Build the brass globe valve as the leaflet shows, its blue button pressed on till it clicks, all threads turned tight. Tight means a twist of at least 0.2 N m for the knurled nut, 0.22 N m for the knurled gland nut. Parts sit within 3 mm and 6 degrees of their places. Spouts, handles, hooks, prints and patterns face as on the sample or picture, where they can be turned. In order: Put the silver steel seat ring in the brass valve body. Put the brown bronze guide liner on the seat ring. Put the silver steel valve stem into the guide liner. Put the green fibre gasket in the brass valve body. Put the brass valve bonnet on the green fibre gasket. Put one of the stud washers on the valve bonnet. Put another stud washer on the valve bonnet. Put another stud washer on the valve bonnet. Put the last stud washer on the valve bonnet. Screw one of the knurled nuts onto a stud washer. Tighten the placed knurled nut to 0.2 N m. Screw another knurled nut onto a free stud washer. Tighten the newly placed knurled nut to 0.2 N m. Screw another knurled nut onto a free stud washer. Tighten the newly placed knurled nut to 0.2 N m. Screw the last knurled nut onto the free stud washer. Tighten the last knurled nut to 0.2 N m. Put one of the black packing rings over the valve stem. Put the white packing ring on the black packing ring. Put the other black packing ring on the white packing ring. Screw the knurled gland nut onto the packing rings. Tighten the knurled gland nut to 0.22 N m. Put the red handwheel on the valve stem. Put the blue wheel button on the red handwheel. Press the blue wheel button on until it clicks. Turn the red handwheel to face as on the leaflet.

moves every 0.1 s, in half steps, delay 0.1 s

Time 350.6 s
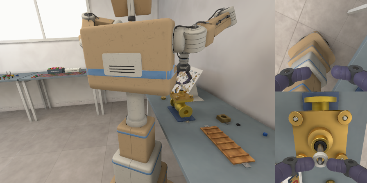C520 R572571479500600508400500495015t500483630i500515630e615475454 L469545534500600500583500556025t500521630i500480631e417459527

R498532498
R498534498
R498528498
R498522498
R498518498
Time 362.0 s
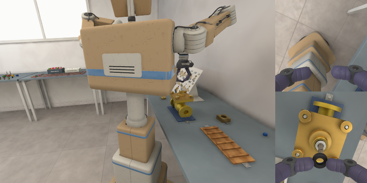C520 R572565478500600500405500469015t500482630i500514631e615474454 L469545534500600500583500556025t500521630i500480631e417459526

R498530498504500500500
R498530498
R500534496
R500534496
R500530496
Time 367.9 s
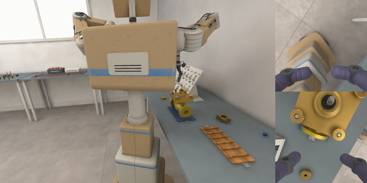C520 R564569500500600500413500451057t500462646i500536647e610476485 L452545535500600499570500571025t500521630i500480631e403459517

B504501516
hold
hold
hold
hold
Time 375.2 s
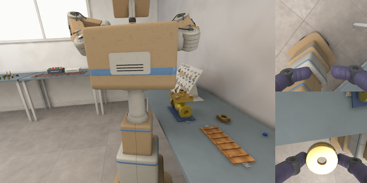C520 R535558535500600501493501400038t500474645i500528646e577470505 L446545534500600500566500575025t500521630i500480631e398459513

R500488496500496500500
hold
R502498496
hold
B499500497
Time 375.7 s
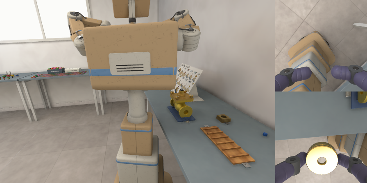C520 R534555534500600500498500400038t500474645i500528646e576467504 L446545534500600500566500575025t500521630i500480631e398459513

B496498487
B491497472
B486495457
B483494446
B480493437
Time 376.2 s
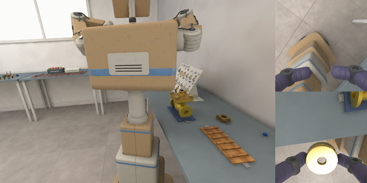C520 R541555528500600500490500400038t500474645i500528646e581467494 L453545534500600500571500570025t500521630i500480631e404459517

B477493430
B475492424
B476492424
B477493429
B479494436
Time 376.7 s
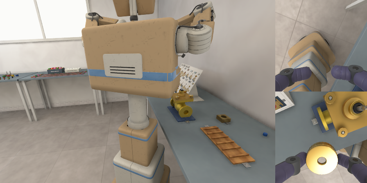C520 R562555500500600500465500406038t500474645i500528646e592467458 L479545529500600500587500549025t500521630i500480631e427459526

B482494444
B486495456
B490496469
B495498485
hold
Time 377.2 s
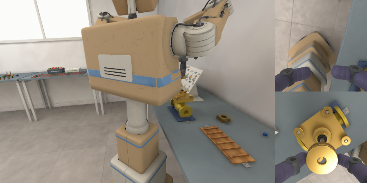C520 R573555478500600500448500414038t500474645i500528646e594468431 L497545522500600500595500532025t500521630i500480631e445459528

hold
hold
hold
hold
hold
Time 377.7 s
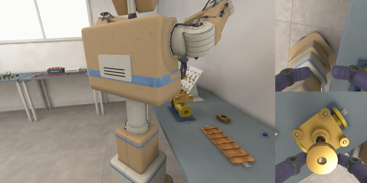C520 R573555478500600500448500415038t500474645i500528646e594468430 L497545522500600500595500532025t500521630i500480631e445459528

hold
hold
R498508498500496500500
R496516498500490500500
R494518499500488500500
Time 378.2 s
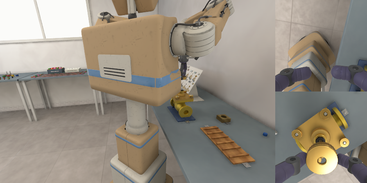C520 R573556478500600500449500414038t500474645i500528646e594468430 L497545522500600500595500532025t500521630i500480631e445459528

R494516499500490500500
R498508498
hold
R500498496
hold
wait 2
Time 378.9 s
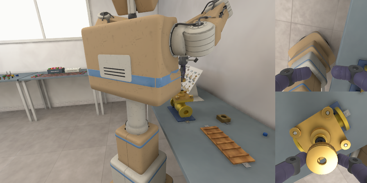C520 R572560478500600500455500411038t500474645i500528646e594470432 L497545522500600500595500532025t500521630i500480631e445459528

R500514498
R500530498
R500540498
R500540500
R500534498
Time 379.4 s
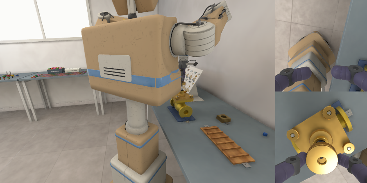C520 R572567478500600500455500411038t500474645i500528646e594474433 L497545522500600500595500532025t500521630i500480631e445459528

R498528496
R500526496
R500524496
R500520496
R500514496
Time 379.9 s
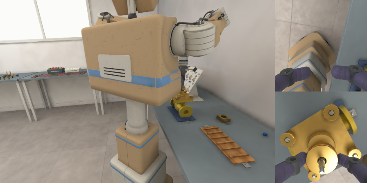C520 R572575479500600500455500411038t500474645i500528646e594480435 L497545522500600500595500532025t500521630i500480631e445459528

R500508498
R500506498
R500504496
hold
hold
R500498496502516500500t500520493i500468488
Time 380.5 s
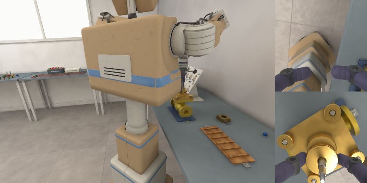C520 R572578479500600500455500411038t500474645i500528646e595482436 L497545522500600500595500532025t500521630i500480631e445459528

R500498496502536500500t500516495i500474491
R500500496500564500500t500513497i500478494
R500500496500588500500t500511497i500481495
R500500496500600500500t500510498i500483496e506520501
R500500496500600500500t500510498i500485497
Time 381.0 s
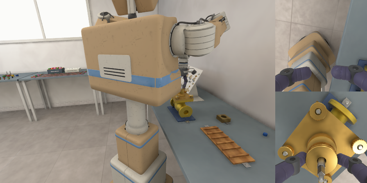C520 R572578479500600500421500438039t500473646i500528646e596485435 L497545522500600500595500532025t500521630i500480631e445459528

R500500496500602500500t500509498i500486497e500508502
R500500496500600500500t500508498i500487497e500502500
R500500496500602500500i500488497e498500502
R501500494500600500500t500507499i500489498e500500500
R501500494500600500500e500500500
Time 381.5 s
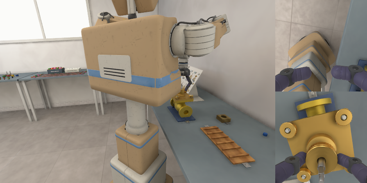C520 R572578478500600500401500516040t500472646i500528646e597486435 L497545522500600500595500532025t500521630i500480631e445459528

R501500494500602500500e500500500
R498500496500600500500i500490498
R498500496500600500500t500505499i500491498e500506502
R498500496502602502500i500492498e500502500
R498500496502602500500t500504499e500498500
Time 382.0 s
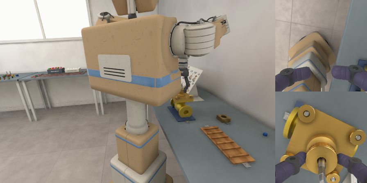C520 R572578478500600500460500592040t500472646i500529646e597487435 L497545522500600500595500532025t500521630i500480631e445459528

R498500496500600500500i500493499
R498500496500594500500t500505499i500492499e502514502
R500500496500560502500t500506498i500491498
R500500496500522500500i500490498
R500500496500504500500
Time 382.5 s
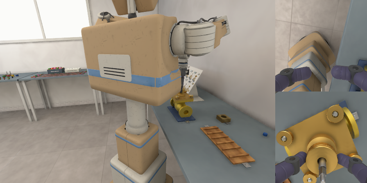C520 R572578478500600500539500592040t500472646i500529646e597488435 L497545522500600500595500532025t500521630i500480631e445459528

Rt500507498i500488497
Rt500506499i500490498
Rt500502500i500497500
R500496496500496500500t500499500i500501500
R500496496500484500500t500497500i500503500
R500494496500464500500t500496500i500504500
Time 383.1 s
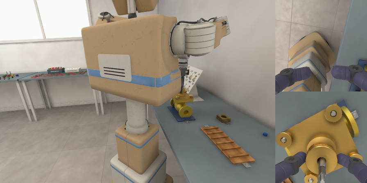C520 R572578478500600500539500592043t500471646i500530646e597488435 L497545522500600500595500532025t500521630i500480631e445459528

R500494496500430500500
R498496496500402500500t500497500e490478503
R498498498500388500500
R500498498500386500500
R500496496500386500500t500499500e488474501
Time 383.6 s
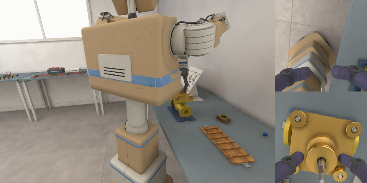C520 R572577478500600500464500593050t500466646i500533646e596484436 L497545522500600500595500532025t500521630i500480631e445459528

R500496496500388500500
R500498496500388500500
R500498496500384500500
R500498498502386500500e484476502
R498498498500388500500
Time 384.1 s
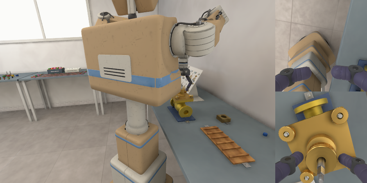C520 R572577478500600500401500516051t500466646i500533646e593478436 L497545522500600500595500532025t500521630i500480631e445459528

R500496496500388500500e490488503
R500496496500386500500
R500498496500386500500e500502500
R500498496500388500500
R500498496500384500500e502504500
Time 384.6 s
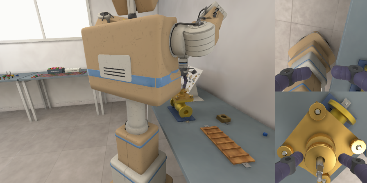C520 R572577478500600500436500423051t500466646i500533646e590474436 L497545522500600500595500532025t500521630i500480631e445459528

R500496496502384500500e504504500
R500498498502388500500
R500498498500386500500e500504502
R500498496500386498500
R500498496500384500500e502504500
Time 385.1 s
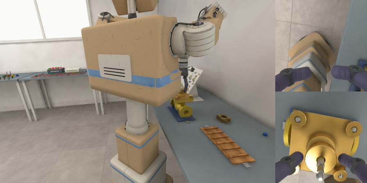C520 R572577478500600500534500406051t500466646i500533646e590474436 L497545522500600500595500532025t500521630i500480631e445459528

R500498496500384500500e502506500
R498498496500388500500
R500496496500386500500e500502502
R500496498502388500500
R500498498502386500500e502504500
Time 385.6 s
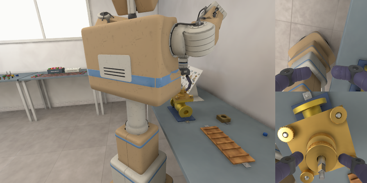C520 R572577478500600500599500483051t500466646i500533646e589474436 L497545522500600500595500532025t500521630i500480631e445459528

R500498496500392500500
R500500496500414500500
R500502496500446500500
R498502496500474500500
hold
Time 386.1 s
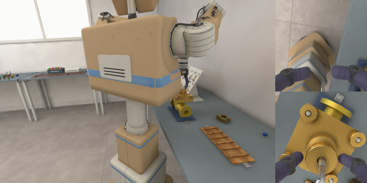C520 R572578478500600500584500555051t500466646i500533646e588472436 L497545522500600500595500532025t500521630i500480631e445459528

hold
R500498496500500500500t500505500i500496500
hold
Rt500505500i500496500
Ri500496500
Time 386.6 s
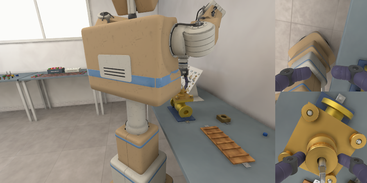C520 R572578478500600500583500556044t500470646i500530646e588472437 L497545522500600500595500532025t500521630i500480631e445459528

Rt500510497i500484496
Rt500518494i500473491
R500498496500502500500
R498498498500516500500i500475492
R498496498500536500500t500515496i500478494
R500496498502566500500t500513497i500480495
R500498498502594500500i500481495
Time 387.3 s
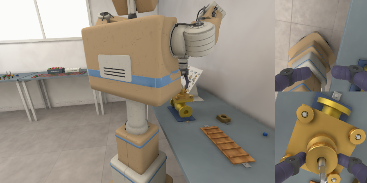C520 R572578478500600500592500540040t500472645i500528646e588473437 L497545522500600500595500532025t500521630i500480631e445459528

R500498498500608500500t500512497i500482495
R500498498500608500500t500511497i500484496
R500498498500608500500t500510497i500485496
R500498496500610500500t500509498i500486497
R500498496500610500500
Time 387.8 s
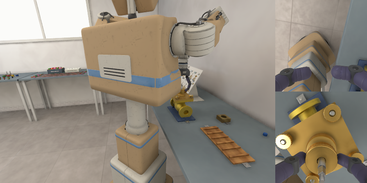C520 R572578478500600500585500448040t500472646i500528646e593479436 L497545522500600500595500532025t500521630i500480631e445459528

R500498496502610500500i500487497
R500498496502610500500t500509498
R500498496500608500500
R500498496500612500500
R500498496500610500500t500508498i500488497e502514502
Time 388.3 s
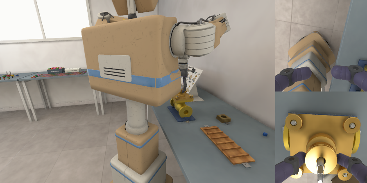C520 R572578478500600500502500400041t500471646i500528646e596485435 L497545522500600500595500532025t500521630i500480631e445459528

R500498496500610500500e498500502
R500498496500608500500i500489497
R500498496500608500500e498500502
R500498496500610502500
R501498494500610500500e498498502
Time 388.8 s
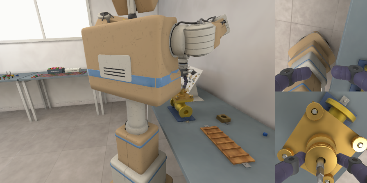C520 R572578479500600500417500444041t500471646i500528646e597487435 L497545522500600500595500532025t500521630i500480631e445459528

R501498494500610500500t500510498i500488497e498500502
R498498496500606500500e498500502
R498498498502608500500e498502502
R500498496500610500500e498500502
R500498496500610502500t500508498e500502500
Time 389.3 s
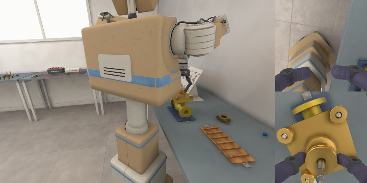C520 R572578478501600500408500540040t500472646i500528646e597487436 L497545522500600500595500532025t500521630i500480631e445459528

R500498498500608502500e500500500
R500498496502610500500e500502500
R500498496500610500500t500507498i500489497e498500502
R500498496500610500500
R500498496500610500500i500488497e504514500
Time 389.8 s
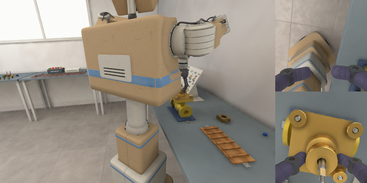C520 R572578478500600500483500599040t500472646i500529646e597486435 L497545522500600500595500532025t500521630i500480631e445459528

R500498496502600500500t500508498i500487497e500502500
R500498496500564500500t500509498
R500498496500524500500i500486497
hold
hold
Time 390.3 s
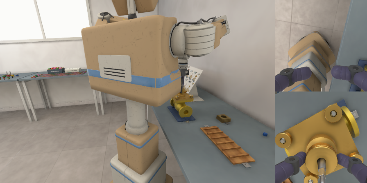C520 R572578478500600500541500591040t500472646i500528646e597487435 L497545522500600500595500532025t500521630i500480631e445459528

hold
Rt500508498i500488497
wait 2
Rt500504499i500494499
Rt500501500i500499500
R502496496t500498500i500502500
Rt500496500i500504500
R500498496t500496500i500504500
hold
Rt500498500
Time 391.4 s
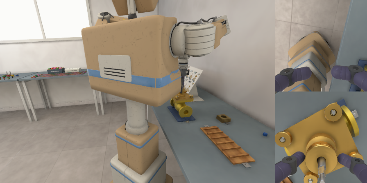C520 R573578478500600500540500591048t500468646i500532646e597487435 L497545522500600500595500532025t500521630i500480631e445459528

hold
R498496496500492500500
R500494496500476500500
R500494496500448500500
R500496498500416500500e492478501
R500496498500394500500
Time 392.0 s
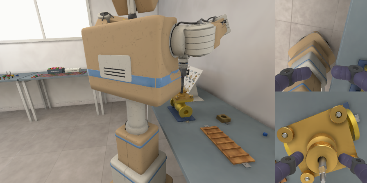C520 R572578478500600500523500597051t500466646i500533646e597486435 L497545522500600500595500532025t500521630i500480631e445459528

R500496496500388500500
R498498496500386500500
R498498496500384500500e488478503
R500498496500388500500
R500496498500386500500
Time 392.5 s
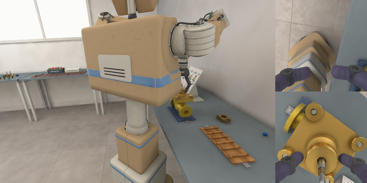C520 R572578478500600500430500571051t500466646i500534646e594480436 L497545522500600500595500532025t500521630i500480631e445459528

R500498498500386500500e484478502
R500498496500386500500
R500496496500386500500
R500496496500386500500e496494502
R500498496502388500500e504504500
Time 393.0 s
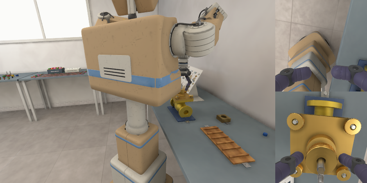C520 R572578478500600500403500474051t500466646i500534646e590474436 L497545522500600500595500532025t500521630i500480631e445459528

R500498496502388500500e502504500
R500498496500386500500e500506502
R500498496500386500500e500506502
R500498496500386500500e500504502
R500498496500386500500e498502502
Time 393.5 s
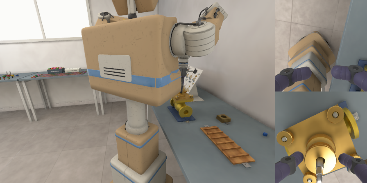C520 R572578478500600500474500404051t500466646i500534646e590475436 L497545522500600500595500532025t500521630i500480631e445459528

R500498498500388500500e500504502
R500498498502388500500
R500496496502388500500e500502502
R500496496500386498500e502506502
R500498498500384500500
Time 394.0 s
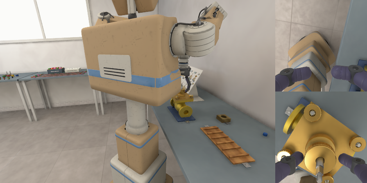C520 R573578478500600500570500428051t500466646i500534646e590474436 L497545522500600500595500532025t500521630i500480631e445459528

R498498496500384500500e498504502
R500498496502386500500
R500498496502386500500
R500498496500402500500
R498500496500430500500
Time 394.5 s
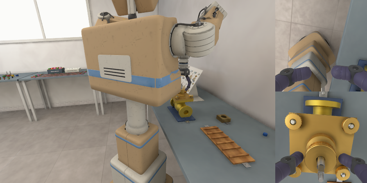C520 R573578478500600500599500514051t500466646i500534646e589473436 L497545522500600500595500532025t500521630i500480631e445459528

R500502498500462500500
R500500498500484500500
hold
hold
Rt500505500i500495500
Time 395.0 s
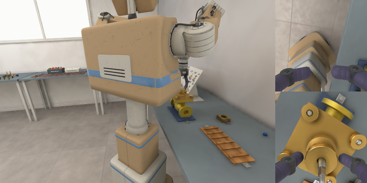C520 R572579478500600500583500556051t500466646i500534646e587472437 L497545522500600500595500532025t500521630i500480631e445459528

R500498496
Rt500505500i500495500
Rt500503499i500495499
Rt500510498i500486497
Rt500516496i500477493
R500498496500510500500t500515496i500477493
R500498496500524500500i500479494
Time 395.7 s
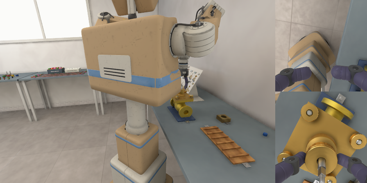C520 R572579478500600500583500556040t500472646i500528646e587472437 L497545522500600500595500532025t500521630i500480631e445459528

R500498496500550500500t500511497i500483495
R500498496500582500500t500509498i500486497
R500498496500602500500t500508498i500488497
R500498496500610500500t500507498i500489497
R500498496500608500500i500490498
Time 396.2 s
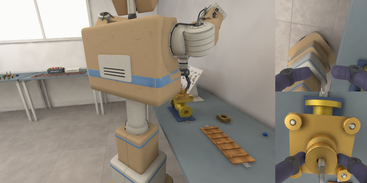C520 R572579478500600500600500503040t500472646i500528646e590475436 L497545522500600500595500532025t500521630i500480631e445459528

R500498496500608500500t500507498i500491498
R500498496500610500500i500490498
R500498496500608500500t500508498
R500498496500610498500t500509498i500489497
R500498496500608498500
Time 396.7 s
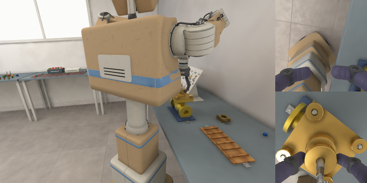C520 R572579478500600500557500418040t500471646i500528646e595481436 L497545522500600500595500532025t500521630i500480631e445459528

R500498496500608500500
R500498496500608500500
R502498496500608500500e504514500
R502498496500608500500e498500502
R500498496500608500500
